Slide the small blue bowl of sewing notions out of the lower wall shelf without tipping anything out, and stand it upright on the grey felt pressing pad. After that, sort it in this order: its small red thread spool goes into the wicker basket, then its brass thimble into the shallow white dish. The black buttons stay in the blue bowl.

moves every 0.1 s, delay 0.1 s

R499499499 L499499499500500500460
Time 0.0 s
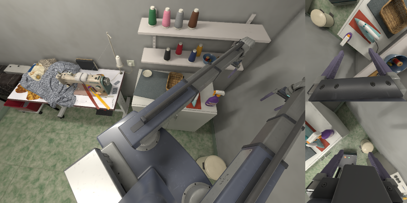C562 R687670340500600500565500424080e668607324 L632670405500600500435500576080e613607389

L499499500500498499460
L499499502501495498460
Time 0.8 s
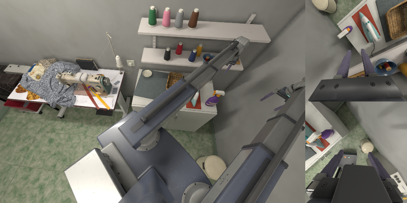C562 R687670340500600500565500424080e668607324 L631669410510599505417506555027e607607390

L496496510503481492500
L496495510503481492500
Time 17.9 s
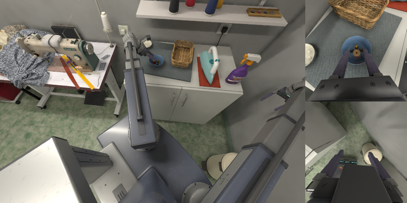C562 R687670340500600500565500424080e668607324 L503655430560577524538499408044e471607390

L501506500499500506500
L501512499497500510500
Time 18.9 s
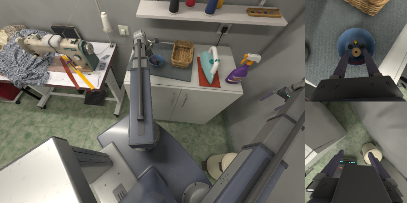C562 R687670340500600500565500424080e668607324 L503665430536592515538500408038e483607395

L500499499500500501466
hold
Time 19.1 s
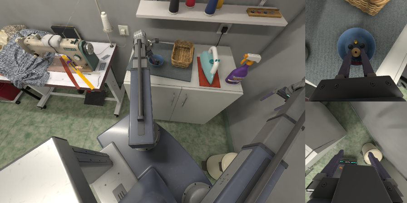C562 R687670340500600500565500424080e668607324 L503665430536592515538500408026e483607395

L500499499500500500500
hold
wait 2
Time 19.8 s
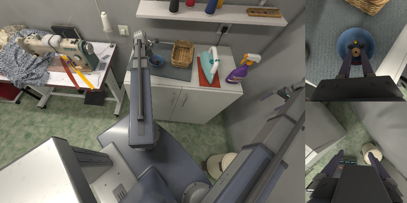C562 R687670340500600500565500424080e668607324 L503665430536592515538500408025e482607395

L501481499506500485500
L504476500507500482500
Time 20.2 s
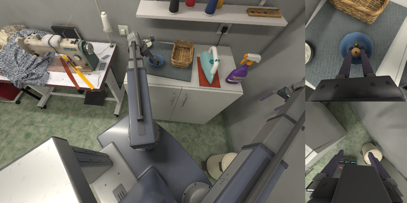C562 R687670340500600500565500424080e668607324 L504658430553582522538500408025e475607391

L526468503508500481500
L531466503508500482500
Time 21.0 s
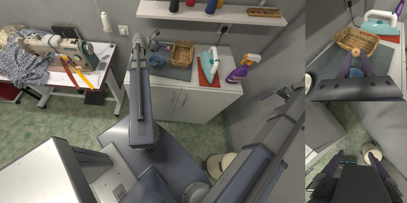C562 R687670340500600500565500424080e668607324 L529639433579552533538500408025e484607388

L553505506499500503500
L542506505498500504500
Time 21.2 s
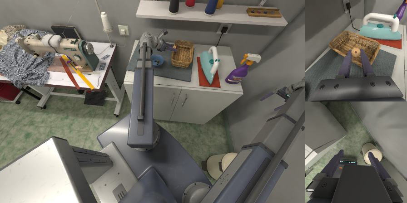C562 R687670340500600500565500424080e668607324 L543639435579552533538500408025e493607389

L527505503499500503500
L513502501
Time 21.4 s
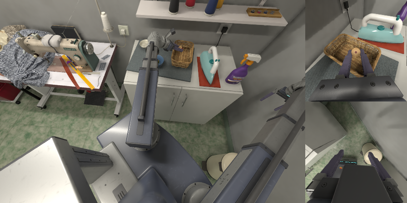C562 R687670340500600500565500424080e668607324 L552641436578554532538500408025e501607391

hold
hold
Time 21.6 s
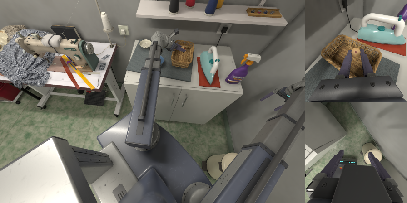C562 R687670340500600500565500424080e668607324 L555642437577555532538500408025e504607392

hold
hold
L500503499499500502500
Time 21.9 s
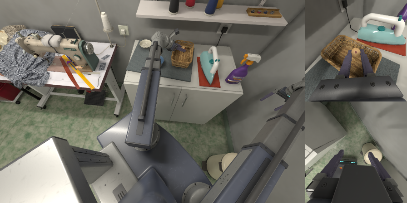C562 R687670340500600500565500424080e668607324 L556642437577555532538500408025e504607392

L500508499498500505500
L500517499496500509500
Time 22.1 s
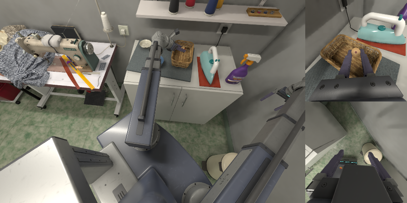C562 R687670340500600500565500424080e668607324 L556643437576557532538500408025e505607392

L499523499494500513500
L499526499493500515500
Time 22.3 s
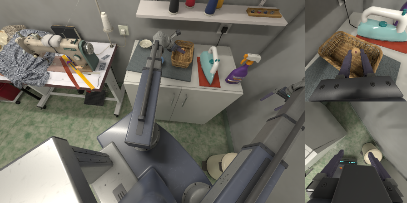C562 R687670340500600500565500424080e668607324 L556646437572563530538500408025e506607393

L499526500493500516500
L500524499493500517500
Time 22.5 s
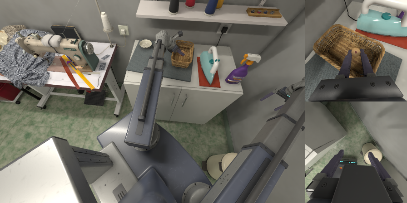C562 R687670340500600500565500424080e668607324 L555652437565571527538500408025e509607395

L500522500494500517500
L500519499494500516500
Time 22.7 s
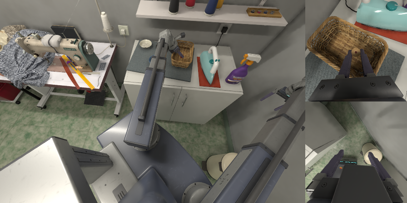C562 R687670340500600500565500424080e668607324 L555657437556580523538500408025e514607397

L499515500495500514500
L500510499496500510500
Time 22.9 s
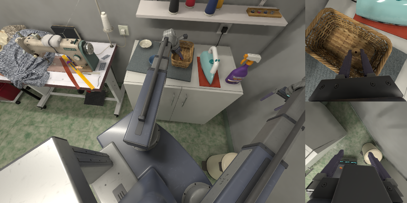C562 R687670340500600500565500424080e668607324 L555661437547586520539500408025e519607399

L500505499497500506519
L500502499
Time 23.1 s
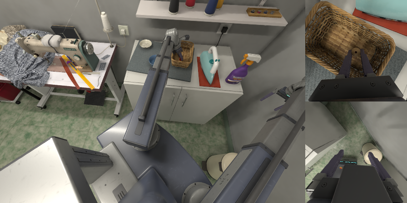C562 R687670340500600500565500424080e668607324 L555663437542589517539500408025e522607401

L500500499499500502500
L500499499500500501500
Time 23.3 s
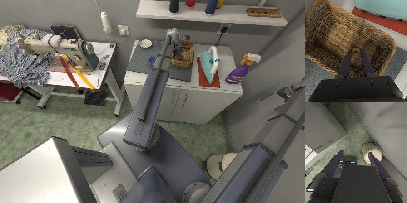C562 R687670340500600500565500424080e668607324 L555663437541590517539500408032e523607402

hold
hold
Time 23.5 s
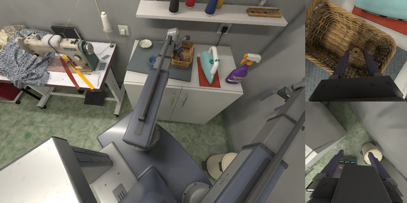C562 R687670340500600500565500424080e668607324 L555664437540590516539500408044e524607402

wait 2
L499496500501500498500
L499493500502500495500
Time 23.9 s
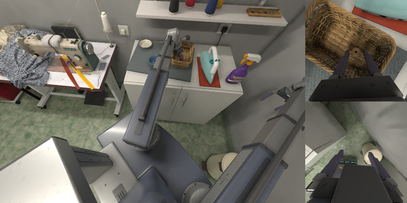C562 R687670340500600500565500424080e668607324 L555663437540590517539500408044e524607402

L500487499504500490500
L500481499506500486500
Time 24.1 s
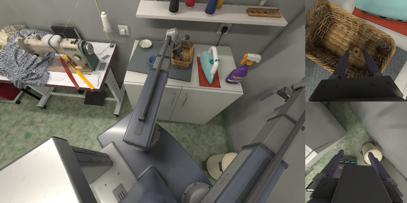C562 R687670340500600500565500424080e668607324 L555663437543589518539500408044e522607401

L499476499507500483500
L497473499507500482500
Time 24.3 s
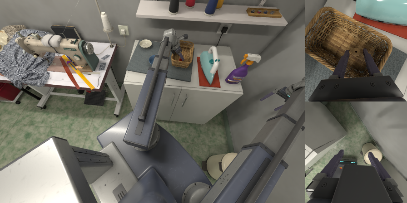C562 R687670340500600500565500424080e668607324 L555659437551584521539500408044e518607399

L494470499508500482500
L489470499508500483488
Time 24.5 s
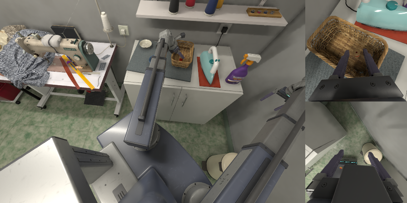C562 R687670340500600500565500424080e668607324 L555654437560576525539500408044e512607396

L479475498506499487500
L468481497504499490500
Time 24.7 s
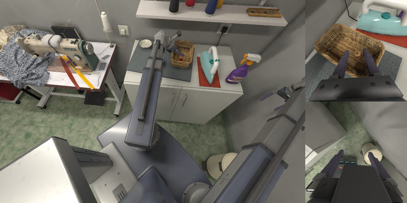C562 R687670340500600500565500424080e668607324 L553649436569567529539500408044e506607394

L456488496502498494500
L448495496501497498500
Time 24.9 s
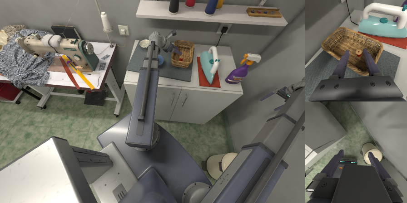C562 R687670340500600500565500424080e668607324 L547645436573560531539500408044e499607391

L446502496499496502500
L450507496498496505500
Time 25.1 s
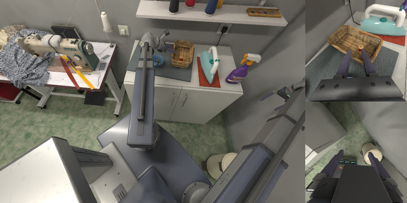C562 R687670340500600500565500424080e668607324 L537644435574558533541500409032e491607389

L458515496495496509500
L466522497493497513500
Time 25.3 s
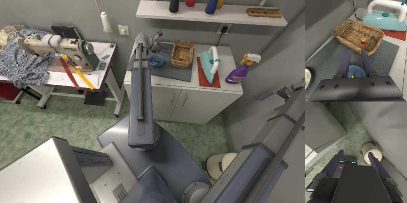C562 R687670340500600500565500424080e668607324 L529645435572560534543500410032e483607388

L472526497492497515500
L476524498493497515500
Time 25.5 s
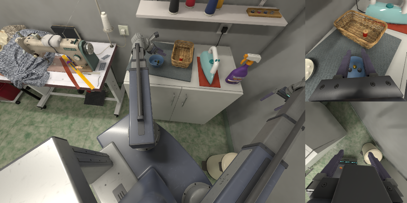C562 R687670340500600500565500424080e668607324 L519649434566568533546499411032e481607388

L482518498494497512500
L489511499496498508500
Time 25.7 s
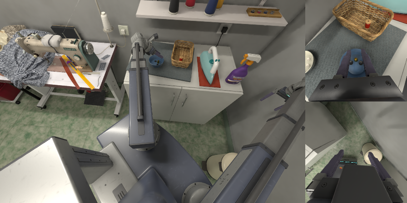C562 R687670340500600500565500424080e668607324 L514654433558576531548500412032e481607389

L494505499498499504500
L497502499499500502500
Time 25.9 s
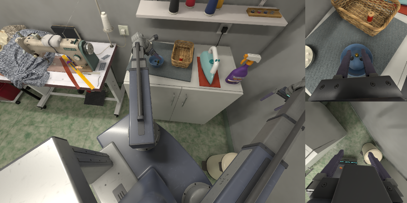C562 R687670340500600500565500424080e668607324 L512657433553580529549500413032e481607390

hold
hold
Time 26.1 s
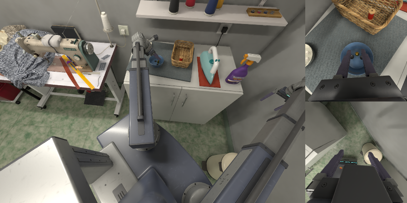C562 R687670340500600500565500424080e668607324 L511658433551581529549500413032e481607390

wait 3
L501499499
hold
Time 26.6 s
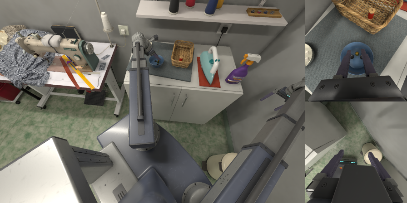C562 R687670340500600500565500424080e668607324 L511658433551581529549500413032e481607390

hold
hold
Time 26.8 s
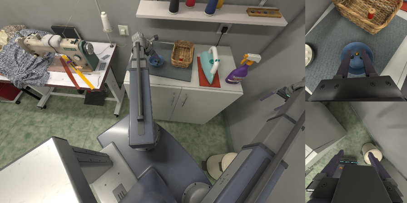C562 R687670340500600500565500424080e668607324 L511658433551581529549500413032e481607390

R500501499 L500501499
R500508499e500509500 L500507499e500509499
R500516499e500517500 L500516500e500517499
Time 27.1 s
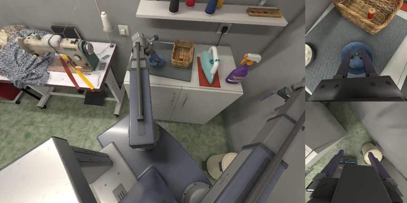C562 R687670340500600500565500424080e668607324 L511658433551581529549500413032e481607390

R500522500e500522500 L500522500e501522500
R500521500e500522500 L500521500e500522500
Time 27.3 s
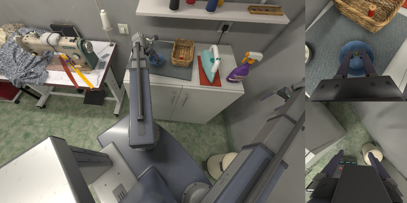C562 R687670340500600500565500424080e668606324 L511658433551581529549500413032e481606390

R500516500e500517500 L500515499e500517499
hold
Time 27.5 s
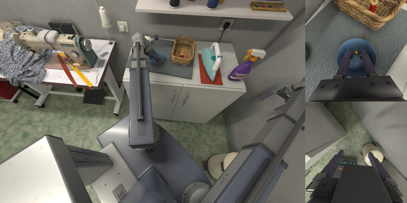C562 R687670340500600500565500424080e668606324 L511658433551581529549500413032e481606390

hold
hold
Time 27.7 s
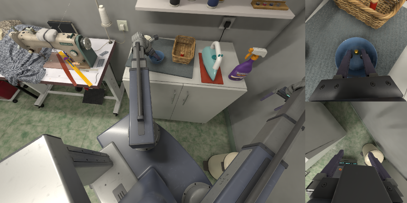C562 R687670340500600500565500424080e668607324 L511658433551581529549500413032e481607390

L500499500
hold
L500499499500500500468
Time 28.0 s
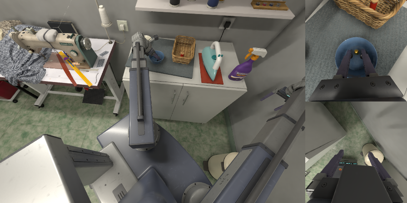C562 R687670340500600500565500424080e668607324 L511658433551581529549500413032e481607390

L500500499500500501500
L500500499500499501500
hold
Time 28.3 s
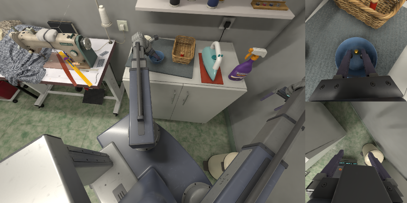C562 R687670340500600500565500424080e668607324 L511658433551581529549500413031e481607390

L501500499
hold
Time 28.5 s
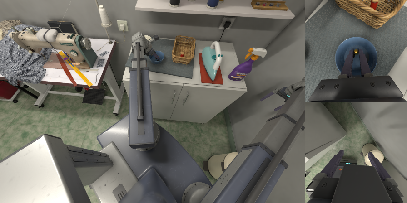C562 R687670340500600500565500424080e668607324 L511658433550581529550501413016e481607390

hold
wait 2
L501497500500501498500
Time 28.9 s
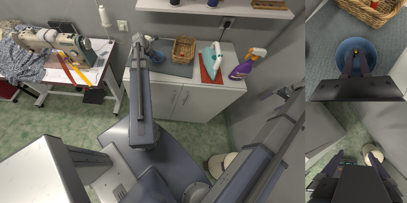C562 R687670340500600500565500424080e668607324 L511658433550581529550501413015e482607390

L501493500502501495500
L500485501505500491500
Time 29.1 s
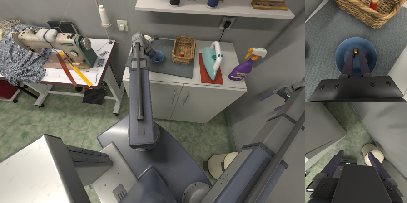C562 R687670340500600500565500424080e668607324 L511657433552580529549500413015e481607390

L498478502507500487500
L495475508508500486500
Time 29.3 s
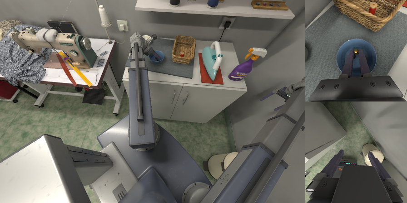C562 R687670340500600500565500424080e668607324 L511654433557576532549500413015e479607389

L492475517507500487500
L487481528505500490500
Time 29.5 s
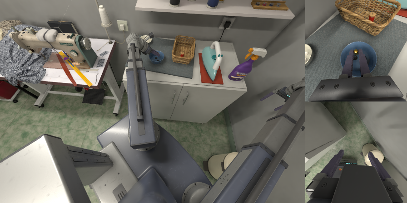C562 R687670340500600500565500424080e668607324 L510650435564568536549500413015e475607388

L481488537503500494500
L478494545
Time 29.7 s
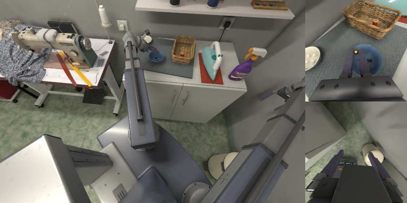C562 R687670340500600500565500424080e668607324 L507646441568563538549499413015e470607391

L476498549
L475499550
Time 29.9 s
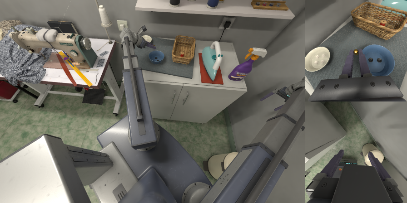C562 R687670340500600500565500424080e668607324 L502646451569562538549499413015e466607400

L475500549
L475501548500500501500
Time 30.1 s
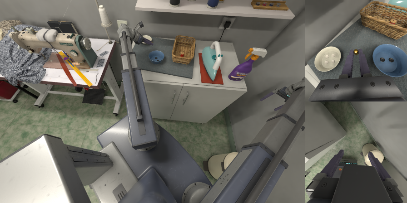C562 R687670340500600500565500424080e668607324 L497646461569562538549499413015e461607410

L476503547499500502500
L478505543498500504500
